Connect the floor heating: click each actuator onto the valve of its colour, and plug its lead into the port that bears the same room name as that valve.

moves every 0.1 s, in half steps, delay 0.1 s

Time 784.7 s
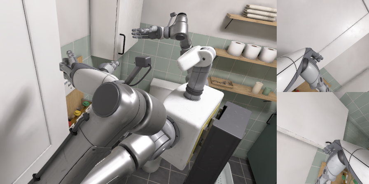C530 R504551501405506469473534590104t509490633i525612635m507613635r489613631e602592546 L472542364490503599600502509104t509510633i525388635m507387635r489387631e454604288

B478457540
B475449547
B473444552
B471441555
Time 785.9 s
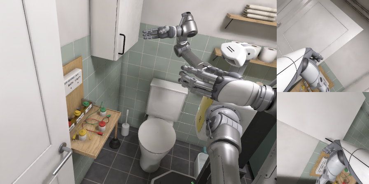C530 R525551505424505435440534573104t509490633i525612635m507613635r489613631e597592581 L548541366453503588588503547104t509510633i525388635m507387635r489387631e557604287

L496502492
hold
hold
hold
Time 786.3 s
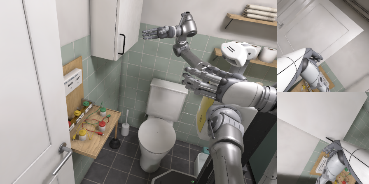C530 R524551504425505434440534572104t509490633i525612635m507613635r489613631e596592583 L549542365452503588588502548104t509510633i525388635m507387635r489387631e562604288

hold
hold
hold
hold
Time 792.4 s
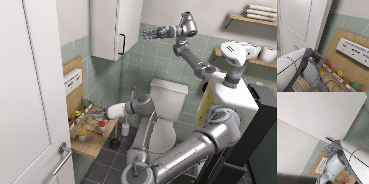C530 R525551505425505435440534572104t509490633i525612635m507613635r489613631e596592583 L471639431451562562578500562104t509510633i526388635m506387635r489457572e514630332

hold
L494510495500498500500t500497501i500501501m500501500
L485526490t501494501i500505501m500504500
L470548483500496500500t501491501i500508501m500508500e522546492
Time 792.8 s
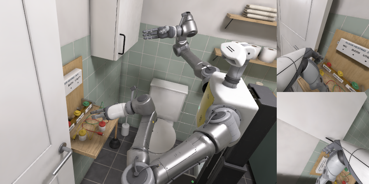C530 R525551505425505435440534572104t509490633i525612635m507613635r489613631e596592583 L471640431450562561578500563104t509509633i526388635m506388635r489457572e515631331

L456566478500494500500t502490500i500509500m500510500e527556491
L449578474500492500500t502491499m500511500e527548488
L444584473502492501500t501491500m500511500
L446582475502494501500t501497500i500503499m500505500e531558499
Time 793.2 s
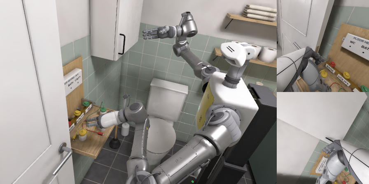C530 R525551505425505435440534572104t509490633i525612635m507613635r489613631e596592583 L462652427449562559576500566082t511498634i526400637m506398635r489457572e520639329

L449578477500494500500t501497500i500503499m500505500
L460564483500494500500i500503500
L472546493i500504500
L486526499t500496500i500502500m500502500r500500499
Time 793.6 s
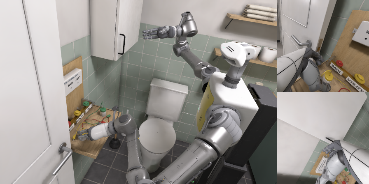C530 R525551505425505435440534572104t509490633i525612635m507613635r489613631e596592583 L452669422447562557573499569072t512493634i526403635m506406635r489457572e525649329

L493512502t500489500i500506500m500505499r500500497
Lt500500501i500501500m501500500r500499500
Lt500503500r500500501
Li500499500
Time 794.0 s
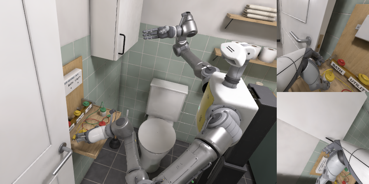C530 R525551505425505435440534572104t509490633i525612635m507613635r489613631e596592583 L449673423446562557572500569061t513486634i526407636m507409635r489457570e525651330

hold
hold
L499504504t501497500i500503500m500504500
L495512509t501494500i500504500m500505500
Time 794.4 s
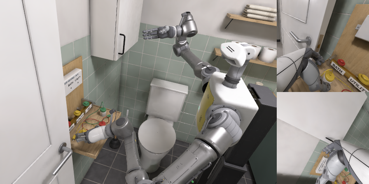C530 R525551505425505435440534572104t509490633i525612635m507613635r489613631e596592583 L449673423446562557572500569069t512492634i526406636m507407635r489457572e525651330

L489522514500498503500i500505500
L484530520t501495500i500505500m500505500
L481532523t501496500i500505500m500505500e504538537
L482526522t501496500i500505500m500505500e505534535
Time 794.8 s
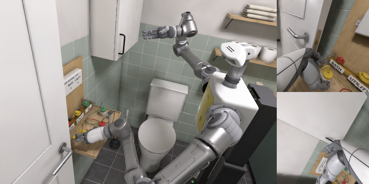C530 R525551505425505435440534572104t509490633i525612635m507613635r489613631e596592583 L446678426445561557572500570056t513485634i526412636m507413635r489457572e525654334

L487518516t501496500i500505500m500505500
L491508508i500505500m500505500
Lt501496500i500505500m500505500
L500498500i500506500m500505500
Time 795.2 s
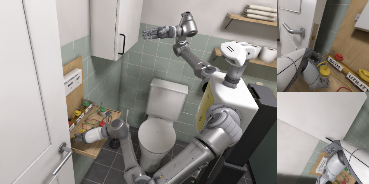C530 R525551505425505435440534572104t509490633i525612635m507613635r489613631e596592583 L443682429445561557572500570044t513481634i526419636m507420635r489457572e525659340

Lt501496500i500506500m500505500
Lt501497500i500506500m500505500
Lt501496500i500506500m500505500
Lt500501500i500506500m499500500
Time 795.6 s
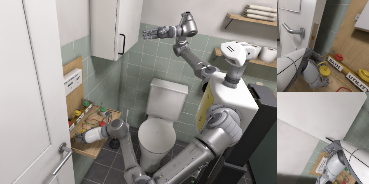C530 R525551505425505435440534572104t509490633i525612635m507613635r489613631e596592583 L443682429445561557572500570036t514478634i526426636m507425636r489457572e525659340

Lt500500501i500501499m500501499
Lt501483497i499509498m499509497r500500498
Lt503468491i498515495m499516494r500500497
L503486500t503471492i498514496m499514495r500500497
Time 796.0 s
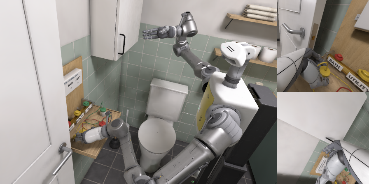C530 R525551505425505435440534572104t509490633i525612635m507613635r489613631e596592583 L443682429445561557572500570034t514477634i526428635m507426635r489457571e525659340

L503470500t503468490i498516495m500516494r500500497
L500446503t503468490r500500497
L497428510t503468490r500500497e473470509
L486418530t504464487i497518494m499518493r500500497e461464530
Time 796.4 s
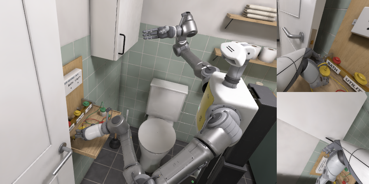C530 R525551505425505435440534572104t509490633i525612635m507613635r489613631e596592583 L443674430445561557572500570032t514476634i526429635m507427635r489457567e524657340

L475420554t504460485i497520493m498520492r500499497e452466557
L466432578t505457482i496522492m498522491r500499497e449470582
L459446590t505457483r500499497e452472595
L458462594t505457483i497523492e460474601
